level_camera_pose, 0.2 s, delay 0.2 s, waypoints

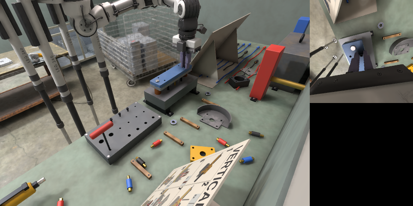R 116 349 702, 0 100 0, 72 0 -70, 14. Base. Camera 1343, -3 62 78, 100 5 0
R529587426500600500572500430014 B500500500

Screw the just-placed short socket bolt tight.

R529587426500600500492500400000 B501500500
